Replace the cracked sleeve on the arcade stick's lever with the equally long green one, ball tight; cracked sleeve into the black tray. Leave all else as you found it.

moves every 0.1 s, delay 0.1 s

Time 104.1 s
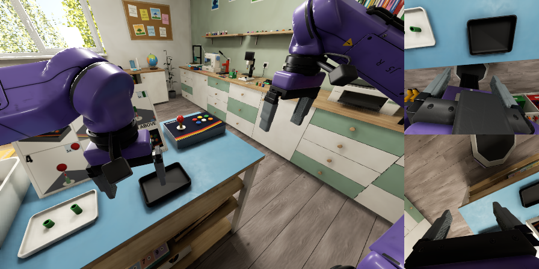C535 R554544329500600500405500470094e608533282 L466566298500600500595500530094e404522243 E482534

hold
L495504501500494500500
L486510502500486500500
L471512505500477500500
L455510508500472500500
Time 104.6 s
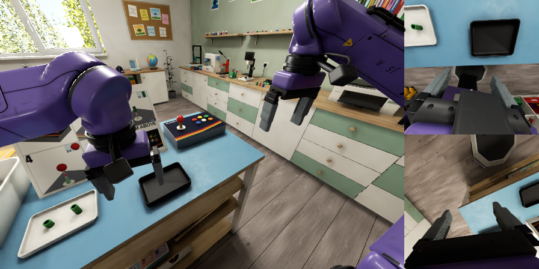C535 R554544329500600500405500470094e608533282 L464567298500600500593500538094e402523243 E482534

L442505510500470500500
L436502511500469500500
L433500512500469500500
L433500512500468500500
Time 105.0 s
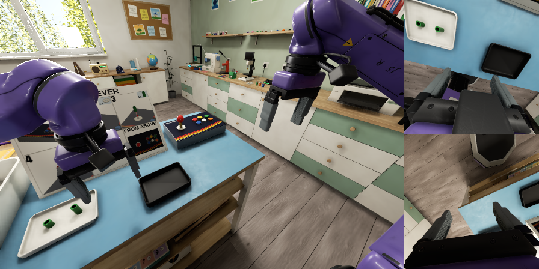C535 R554544329500600500405500470094e608533282 L447569301501600500576500566094e395526238 E482534

L432500512500468501500
L432500512500468501500
L434500511500470501500
L438499511500472501500
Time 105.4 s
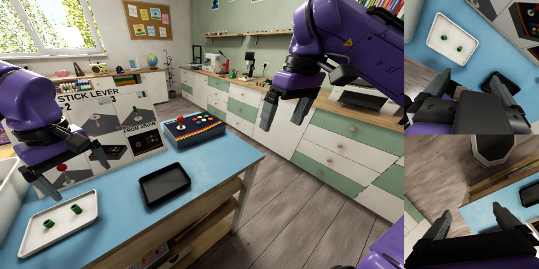C535 R554544329500600500405500470094e608533282 L428569305501600500553500585094e389530232 E482534

L447499509500475501500
L456500508500480501500
L470500505500486501500
L482500503
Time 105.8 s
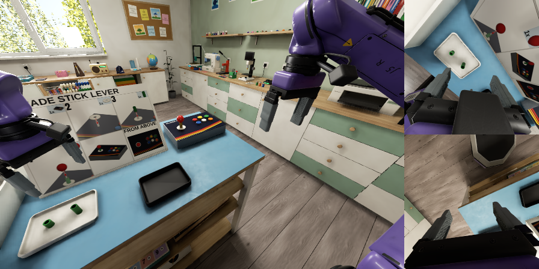C535 R554544329500600500405500470094e608533282 L411569308501600500527500596094e387532229 E482534

hold
hold
L500499500500499500500
L500500500
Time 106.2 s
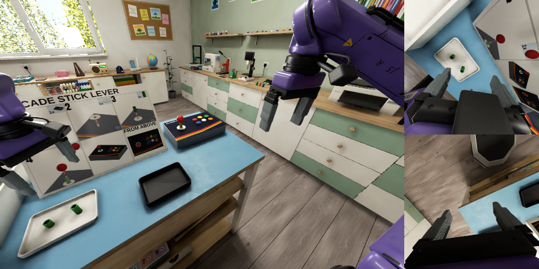C535 R554544329500600500405500470094e608533282 L406569309500600500520500598094e386532229 E482534

hold
L500500500
R500498500 L500498500
R500494500e500494500 L500494500e501493500
R500488500e500488500 L500488500e501486500
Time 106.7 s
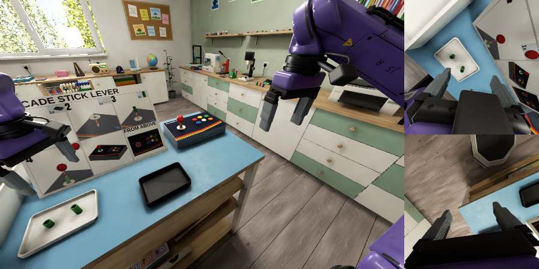C535 R554544329500600500405500470094e608533282 L406569309500600500520500598094e386532229 E482534

R500480499e501480500 L500480500e500479500
R500474499e500474500 L500474500e500474500
R500467500e498468498 L500467500e502470500
R500465500e497466497 L500465500e502469500
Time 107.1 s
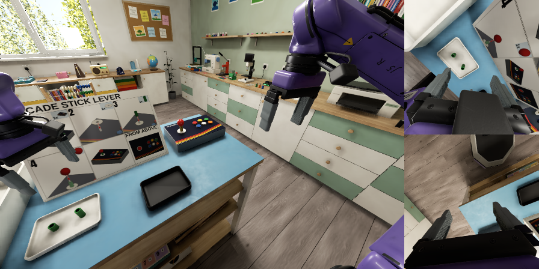C535 R554544329500600500405500470094e608534281 L406569309500600500520500598094e387533229 E482534

R500466500e497467498 L500466500e502469500
R500469500e499469499 L500469499e501470500
R500470500e500471500 L500470500e500470500
R500471500e500471500 L500471500e500470500
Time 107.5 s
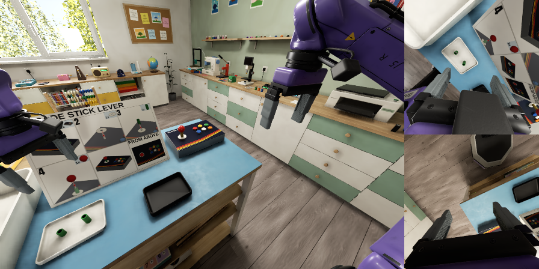C535 R554542329500600500405500470094e607532281 L406567309500600500520500598094e387533229 E482534

R500472500e501472501 L500472500e500471500
R500472500e501472500 L500472500e500471500
R500471500e500472500 L500471500e500471500
R500471500e500471500 L500471500e500472500
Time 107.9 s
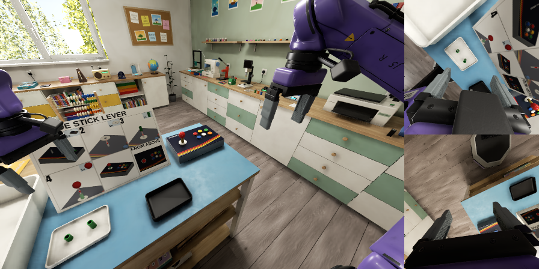C535 R554543329500600500405500470094e607532281 L406568309500600500520500598094e387533229 E482534

R500471500e500472500 L500471500e500472500
R500472500e501472500 L500472500e500472500
R500472500e501472500 L500472500e499472500
R500471500e500471500 L500471500e500471500
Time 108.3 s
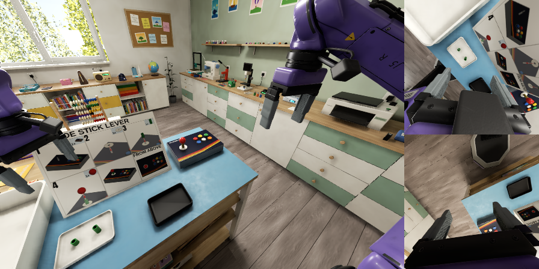C535 R554543329500600500405500470094e607532281 L406567309500600500520500598094e387532229 E482534

R500472500e500472500 L500472499e500471500
R500472499e501473500 L500473499e500472500
R500476499e503476502 L500476500e498474500
R500481500e504480503 L500481500e497478500
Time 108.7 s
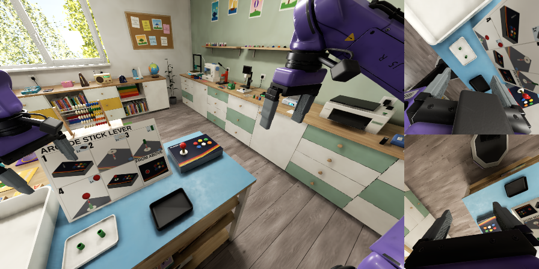C535 R554543329500600500405500470094e607532281 L406568309500600500520500598094e387532229 E482534

hold
hold
R500498500 L500498500
hold
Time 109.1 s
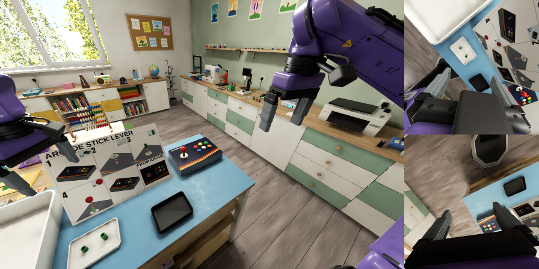C535 R554545329500600500405500470094e608533282 L406570309500600500520500598094e386532229 E482534

hold
B500500502
B500500511
B500500525
B500500541
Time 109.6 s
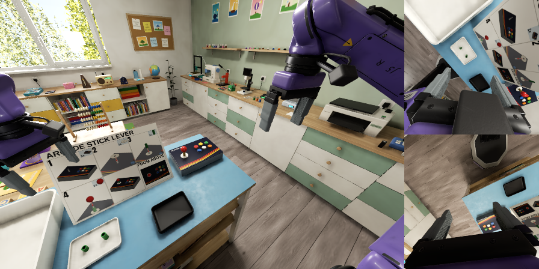C535 R554544329500600500405500470094e608533282 L406569309500600500520500598094e386532229 E482534

R497499500 L498500499 B500500554
B500500564
L498500498 B500500570
R499500500 B500500574
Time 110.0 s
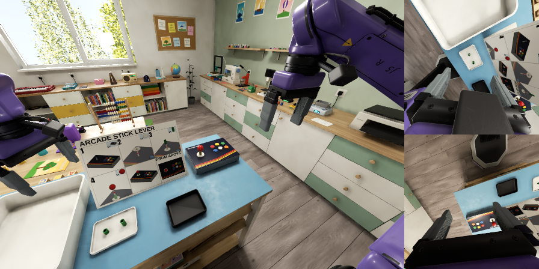C535 R554544329500600500405500470094e606533284 L406569309500600500520500598094e386532226 E482534

B500500574
B500500572
B500500565
B500500556
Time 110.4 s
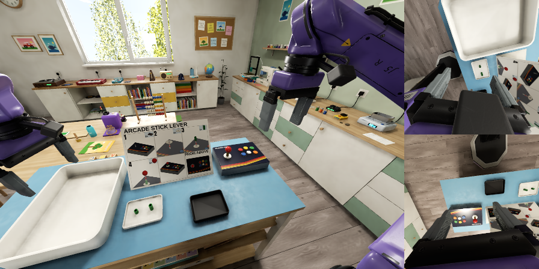C535 R554544330500600500405500470094e608533282 L406569308500600500520500598094e386532229 E482534

B500500544
R502500499 L502499501 B500500530
B500500515
R503500499 L502499502
